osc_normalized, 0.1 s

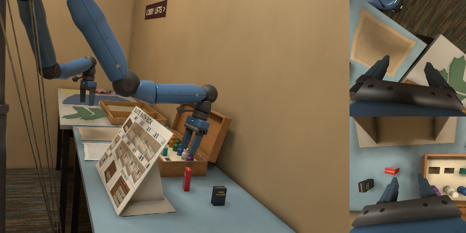R 492 -407 964, -25 6 -97, 20 98 1, 52. L 490 430 981, 0 0 -100, 0 100 0, 94. Base. Camera -420 -1286 1344, 67 72 -20, 74 -66 11

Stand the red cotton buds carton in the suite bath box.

[-0.032, -0.056, -0.005, 0.000, 0.008, -0.109, -0.16, 0.000, 0.000, 0.000, 0.000, 0.000, 0.000, -1.00, 0.000, 0.000, 0.000]
